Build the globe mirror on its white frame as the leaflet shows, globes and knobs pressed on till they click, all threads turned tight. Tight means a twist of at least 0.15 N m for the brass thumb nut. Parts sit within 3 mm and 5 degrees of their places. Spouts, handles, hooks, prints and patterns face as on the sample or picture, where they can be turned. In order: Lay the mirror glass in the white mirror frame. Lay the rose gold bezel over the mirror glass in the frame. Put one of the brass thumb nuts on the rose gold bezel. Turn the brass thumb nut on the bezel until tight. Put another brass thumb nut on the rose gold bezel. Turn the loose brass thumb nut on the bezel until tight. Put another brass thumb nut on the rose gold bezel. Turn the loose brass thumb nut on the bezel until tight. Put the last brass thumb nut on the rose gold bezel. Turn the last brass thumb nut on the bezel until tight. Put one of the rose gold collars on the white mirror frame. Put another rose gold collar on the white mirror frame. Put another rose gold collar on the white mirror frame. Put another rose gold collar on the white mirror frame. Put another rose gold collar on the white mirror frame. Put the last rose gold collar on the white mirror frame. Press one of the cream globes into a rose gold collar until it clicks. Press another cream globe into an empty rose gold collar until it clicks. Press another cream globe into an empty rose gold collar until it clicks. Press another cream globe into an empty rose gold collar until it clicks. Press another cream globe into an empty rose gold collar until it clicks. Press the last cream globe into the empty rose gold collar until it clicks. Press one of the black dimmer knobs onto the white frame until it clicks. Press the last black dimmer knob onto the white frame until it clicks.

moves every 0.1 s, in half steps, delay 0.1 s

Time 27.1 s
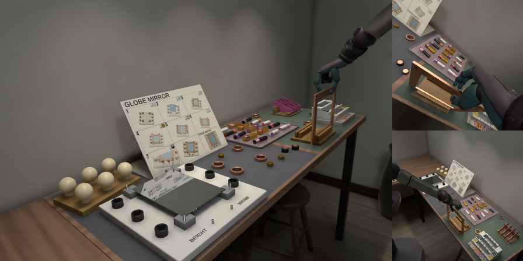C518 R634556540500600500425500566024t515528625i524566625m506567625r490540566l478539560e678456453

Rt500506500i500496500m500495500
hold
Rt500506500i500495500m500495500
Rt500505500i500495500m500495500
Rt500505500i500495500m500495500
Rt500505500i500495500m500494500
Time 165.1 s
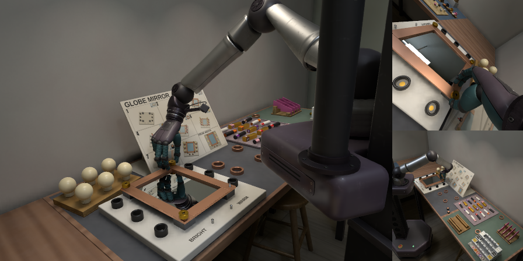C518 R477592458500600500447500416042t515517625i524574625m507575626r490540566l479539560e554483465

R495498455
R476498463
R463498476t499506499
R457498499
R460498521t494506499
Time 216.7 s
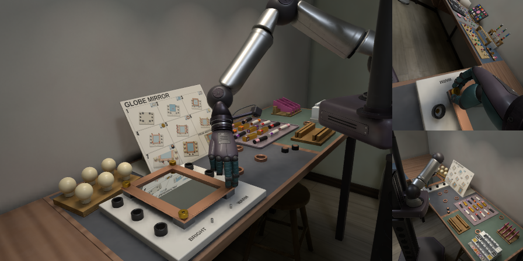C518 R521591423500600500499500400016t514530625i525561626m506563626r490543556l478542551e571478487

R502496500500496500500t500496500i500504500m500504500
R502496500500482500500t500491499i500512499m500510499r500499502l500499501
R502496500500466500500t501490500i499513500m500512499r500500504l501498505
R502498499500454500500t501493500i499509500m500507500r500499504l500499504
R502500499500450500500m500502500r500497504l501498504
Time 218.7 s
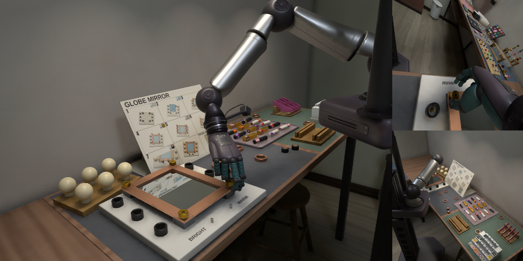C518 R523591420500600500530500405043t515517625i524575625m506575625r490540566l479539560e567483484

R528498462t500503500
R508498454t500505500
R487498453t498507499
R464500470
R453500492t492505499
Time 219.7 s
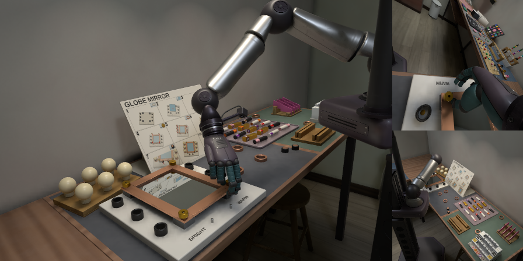C518 R520591419500600500530500405039t510520624i524575625m506575625r490540566l479539560e566484481

R544498505t505498500
R542498482t505500500
R530498464t504503500
R508500454t502505500
R485498453t500507499
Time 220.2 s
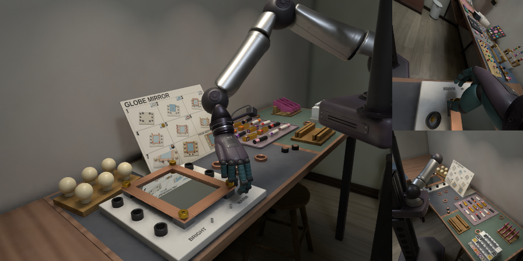C518 R526591417500600500530500405046t519514625i524575625m506575625r490540566l479539560e567482482

R467498469t497508499
R453498490t493506499
R458500518t491501500
R472500538t493496500
R496500547t496494501
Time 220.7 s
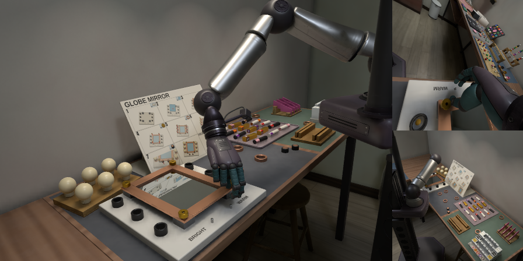C518 R519591416500600500530500405035t512525623i524575625m506575625r490540566l479539560e565485479

R518500544t499492501
R535500525t501494501
R544500505t504496501
R540498481t504499501
R530498464t504502500
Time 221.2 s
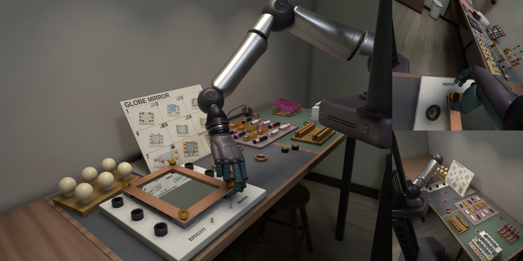C518 R525591419500600500530500405047t514513625i524575625m506575625r490540566l479539560e567482484

R508498454t503505500
R487498453t501507499
R465498468t498509499
R453500490t493508499e484522475
R454500517t490504499
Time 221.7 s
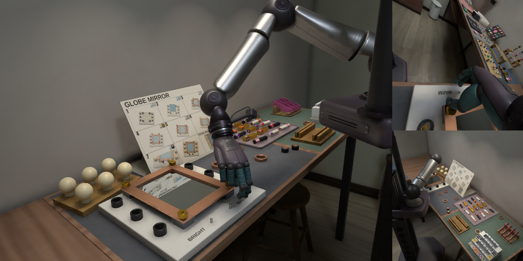C518 R522591413501600500530500405034t520526623i524575625m506575625r490540566l479539560e565484479

R470500538t491499500
R494500548t493493501
R512502549t497489502
R517502546t501487502
R511500538t507490502
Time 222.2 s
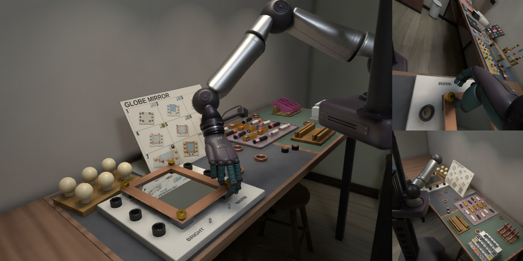C518 R520591420500600500530500405041t507519624i524575625m506575625r490540566l479539560e566484482

R504498524t508495501
R499498512t504501500
Rt502503500
hold
hold
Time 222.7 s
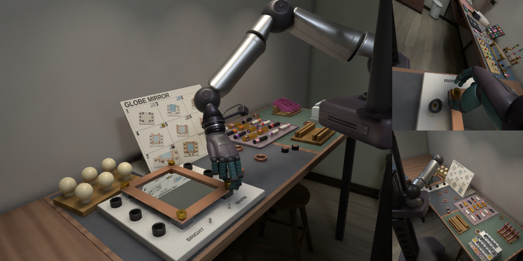C518 R520591423500600500530500405041t515519625i524575625m506575625r490540566l479539560e567484484

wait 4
R502490499
R502480499
R502472499
R502472500
R500480500
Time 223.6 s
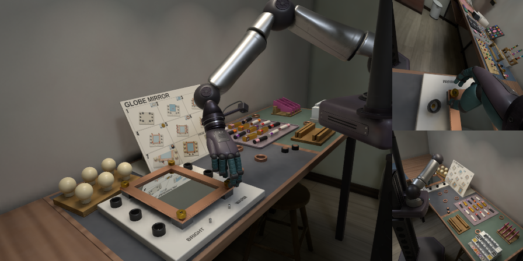C518 R520588423500600500530500405041t515519625i524575625m506575625r490540566l479539560e568482484

hold
hold
R502498499
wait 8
R499506498
R495514497
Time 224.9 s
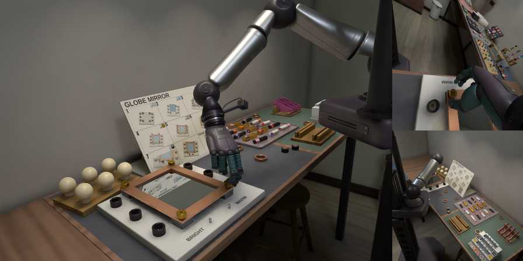C518 R520587423500600500530500405041t515519625i524575625m506575625r490540566l479539560e568481484

R495522497
R499524498
R502520500
R502510500
hold
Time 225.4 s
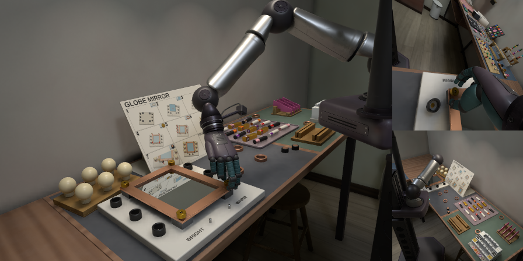C518 R519591423500600500530500405041t515519625i524575625m506575625r490540566l479539560e567485484

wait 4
R504500491
R509500482
R524500479
R536500480
R539500475
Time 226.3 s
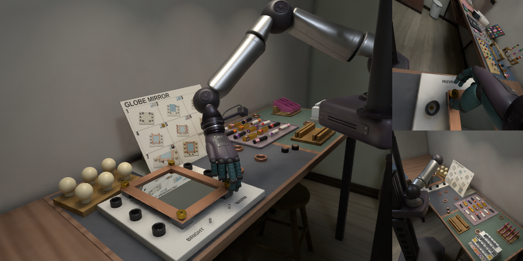C518 R521591421500600500530500405042t515518625i524575625m506575625r490540566l479539560e567484483

R532498465t501502500
R512498453t500505499
R492498450t499506499
R468498463t497507499
R453500484t494505499
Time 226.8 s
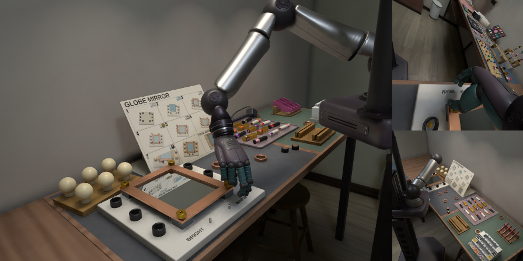C518 R525592414501600500530500405041t521519624i524575625m506575625r490540566l479539560e566484479

R454500511t493501500
R465500532t495498500
R489498543t497497500e502502515
R509498544t500497500
R528498534t502497501
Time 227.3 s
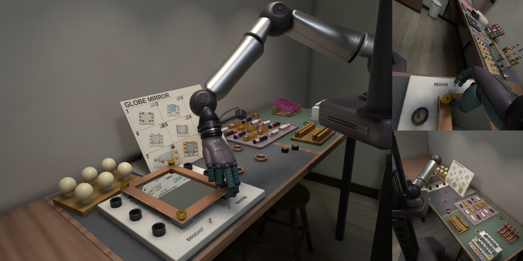C518 R518591418500600500530500405039t512521624i524575625m506575625r490540566l479539560e565486480

R541500519t503498501
R546500497t504500501
R543498478
R537498478t503503500
R526498488t501504499
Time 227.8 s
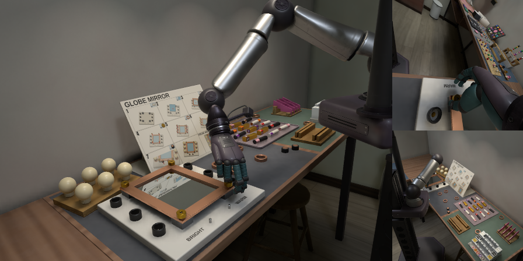C518 R526592418500600500530500405043t517517625i524575625m506575625r490540566l479539560e567482482

R507498512t500504499
R486498531t499501500
R462498534t498499500
R452500525
R462500513
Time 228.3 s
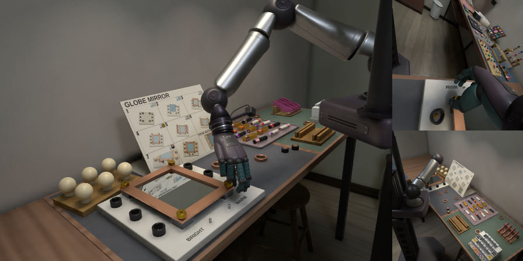C518 R522591422500600500530500405040t515519624i524575625m506575625r490540566l479539560e567483484

hold
hold
R500498500
hold
hold
hold
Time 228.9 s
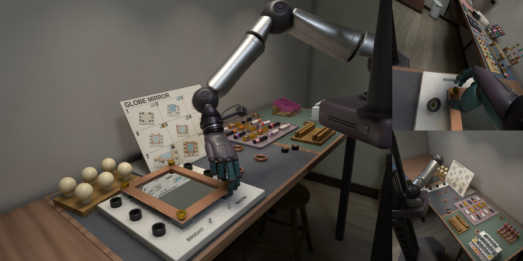C518 R519592423500600500530500405041t515519624i524575625m506575625r490540566l479539560e566485484

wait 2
R504500491
R511500482
R526498478
R539498477
R539498469
R528498456
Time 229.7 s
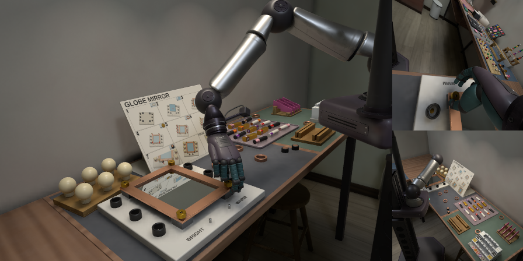C518 R523592420500600500530500405044t514516625i524575625m506575625r490540566l479539560e567483483

R503498449t501505500
R476498450t498508499
R452498469t495507499e478524463
R440498493t490506499
R450500524t492500500
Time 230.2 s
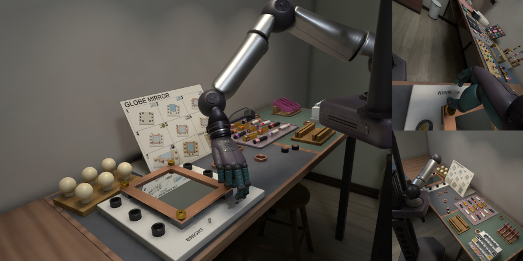C518 R521591412500600500530500405037t517523624i524575625m506575625r490540566l479539560e564485477

R473500549t498498500
R503498561t501497501
R524498558t502497501
R527498540
Rt501499500
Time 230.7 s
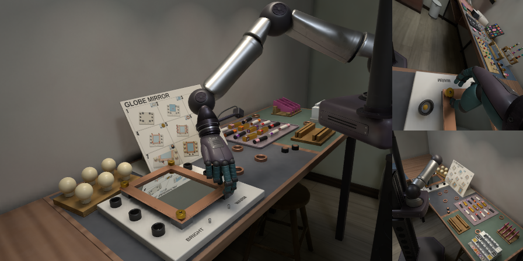C518 R518592422500600500530500405040t514520625i524575625m506575625r490540566l479539560e566485483

hold
R504500501
hold
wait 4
R502496500t500505500i500495500m500495500
hold
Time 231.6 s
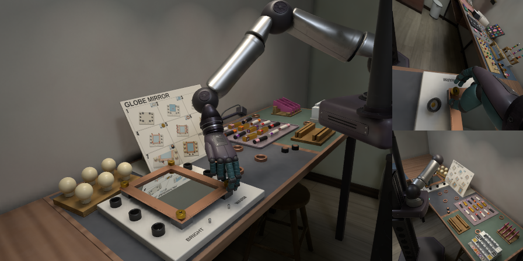C518 R519592423500600500530500405038t515520625i524574625m506573625r490540566l479539560e566485483

R502498500t500505500i500495500m500495500
R502502499t500505500i500495500m500495500
Rt500504500i500495500m500495500
Rt500505500i500495500m500495500
Rt500505500i500494500m500495500
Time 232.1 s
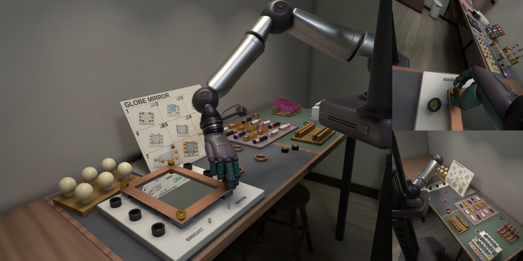C518 R519592423500600500530500405024t515527625i524566626m506566625r490540566l479539560e566485484

Rt500505500i500494500m500495500
Rt500502500i500499500m500495500
Rt501507498i499496499m500498499r500500499l500500499
Rt501514495i499493497m500495497r500500497l500500497
Rt502517494i499492497m500494496l501500497
Rt501513496i499494498m500495498r500500497
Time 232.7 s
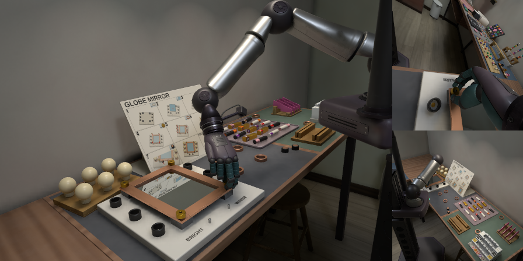C518 R519592423500600500530500405016t515531624i524562625m506562625r490540564l479539557e566485483

Ri499493498r500500497l501501498
Rl501500498
Rr500500497l500500498
R502498499500518500500l500500498
R502498499500548500500r500501497l500500498
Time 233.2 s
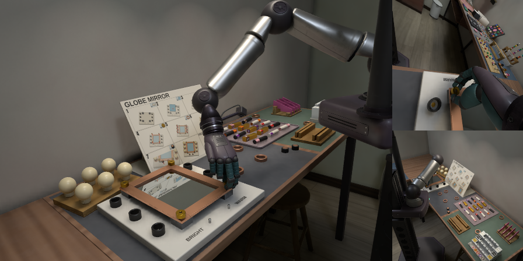C518 R519592423500600500530500405016t515531624i524562625m507562625r490540560l479540554e566485484

R502498500500576500500
R502498500500588500500i498493498r500501498l500501498
R502498500500590502500t502514497m499494498
R502498499500588502500t503514496r499501499
R502498500500586502500r499501499l500501499
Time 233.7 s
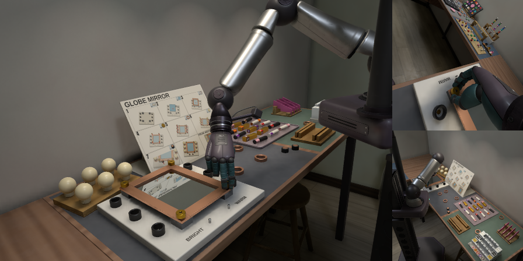C518 R519592423500600500471500404016t515531624i524562625m506561625r490541557l479541552e572476487

R502498500500584500500
R500498500500584500500t502517494i499492497m500494497r500501499
R500498498502582500500i499491497
R500498500502582500500t502518494e504470445
R502498499502582500500i498491497r500501500
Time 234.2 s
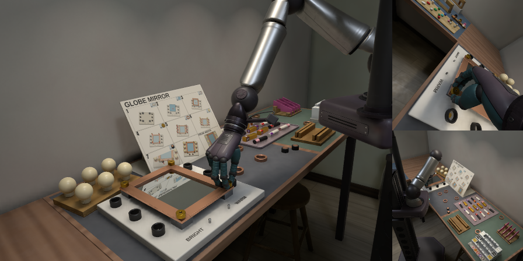C518 R519592423501600500426500433015t515531624i524561625m506561625r490542556l478542551e575469481

R502498500502584500500t503519494
R500498500502584500500
R500498500501582502500
R500498500501582502500
R500498500502580500500
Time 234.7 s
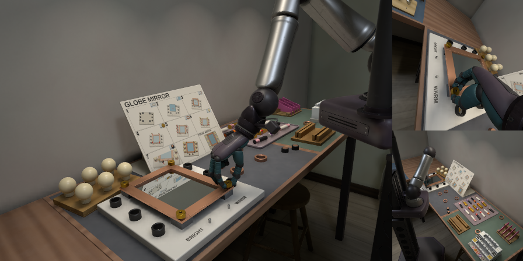C518 R519592423500600499400500492015t515531624i524561625m506561625r490543556l478542551e575466467

R500498500502578500500
R500498498502564500500
R500498498502540500500
hold
R500498500
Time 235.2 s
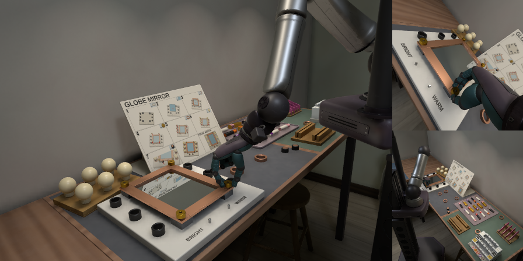C518 R519592423500600500405500531015t514531624i524561625m506561625r490543556l478542551e573466458

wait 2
Rt502510498i499496499m500497499
R500496500t500501500i500500501m500499500
Rt500498500i500502500m500502500
R502496499500496500500t500496500i500504500m500504500
R502498499500472500500t500492499i500510499m500510500r500499502l500499501
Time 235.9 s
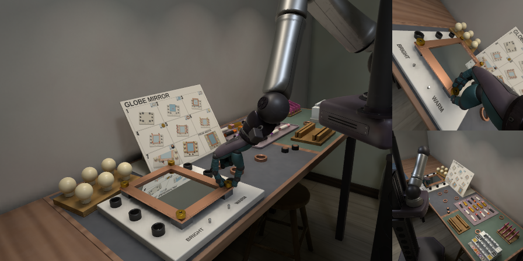C518 R519592423500600500405500532020t514528625i524563626m506562625r490543556l478542551e573466458

R502498499500446500500t501493499r500500504l501497503
R502500500500426500500t501496500i500505500r500499505l501498505
R504500501500416500500r500499503l500499503
R504500501500410500500r500497504l500500502e504506580
R504498501498408500500t500501500r500498504l500501503
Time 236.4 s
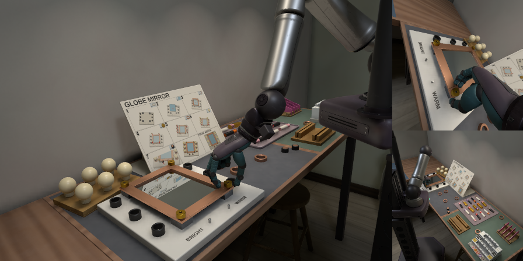C518 R519591423500600501401500490036t515521624i524572625m506571625r490542561l478539555e575465467

R504498501498406500500
R503498503498406500500r500500502l500500503
R504500501500406500500
R501500502500408500500r500500501
R502498500500406500500
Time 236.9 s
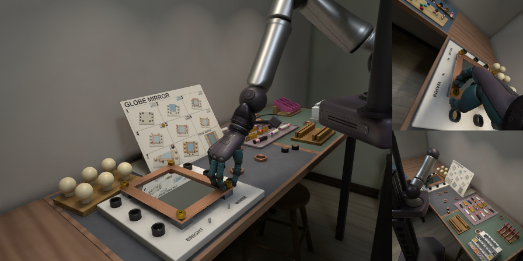C518 R519591422500600501428500430035t515522624i524571625m506571625r490540565l478539559e575470482

R502498500498406500500l501500500e481544532
R502498500498402500500
R502500500498400500500
R502498500500396500500
R504498501500398500500
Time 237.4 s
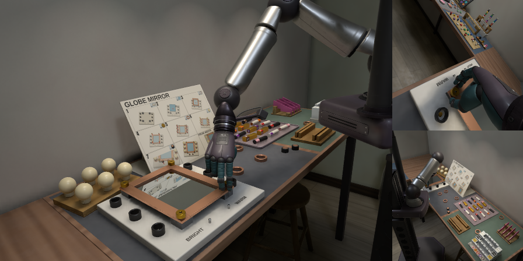C518 R519591423499600500498500400035t515522624i524571625m506571625r490540566l479539559e570480487

R504498501500426500500
hold
R504498501500486498500
hold
R502500499
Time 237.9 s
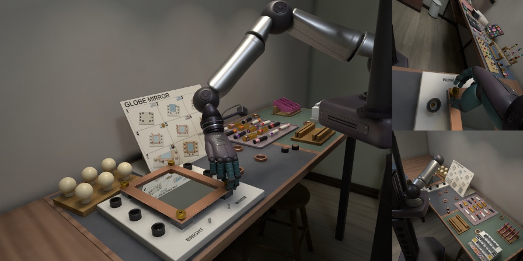C518 R519591423500600500530500405035t515522624i524571625m506571625r490540566l479539559e567485485

hold
hold
R502500499t500505500i500495500m500496500
hold
Rt500504500i500495500m500496500
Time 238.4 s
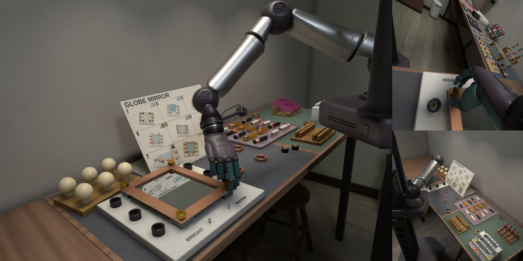C518 R519592423500600500530500405028t515525624i524568625m506569625r490540566l479539559e566485484

Rt500504500i500495500m500496500
Rt500504500i500495500m500496500
Rt500504500i500495500m500496500
Rt500499500i500495500m501496500
R502500499500504500500i499500500m501496500
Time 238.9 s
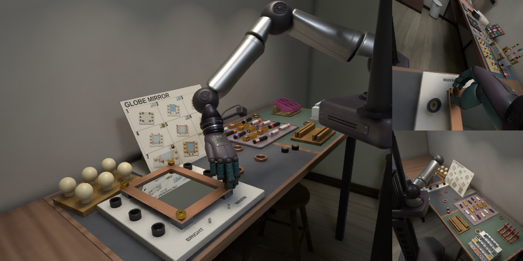C518 R519592423500600500530500405019t515528625i524561626m506562625r490540566l479539559e566485484

R502500499500530500500m500495500
R502500500500558500500t500502500i499497500m499500500
R502500500500578500500t501510498i500493499m499498499r500501499l500500499e529458516
R501500502500584502500t502517495i499491497m500495497r500500497l500500497
R502498500500582502500t502517495i499491497m500494497
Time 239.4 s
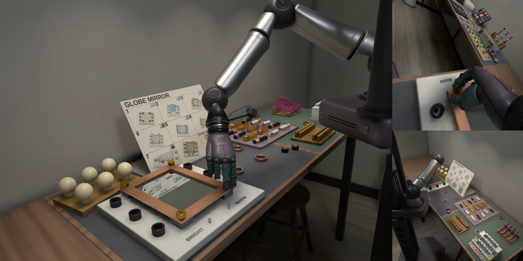C518 R519592423500600500487500401016t514529624i524560626m506560625r490540564l479539557e570480487

R502498500500580500500t503518495i498491497m500494497r500500497l501500497
R502498500500578500500t503515496m500495498r500500497
R502498500500576500500r500500497l501501498
R500498500501576502500t506517495m500493497r500500497l500500498
R500498502501572502500t508518495i497491497m500491497r500500497l500500498
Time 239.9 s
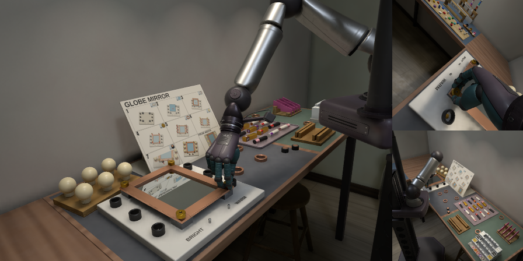C518 R520592422501600499441500419015t511530624i525558625m506562625r490540560l479540554e574472485

R497498503501552502500m500491496l500500498
R497498505501530502500i497493497r500501498l500501498
Rm499490495
hold
Rt501517494m499490496r499501499l500501499
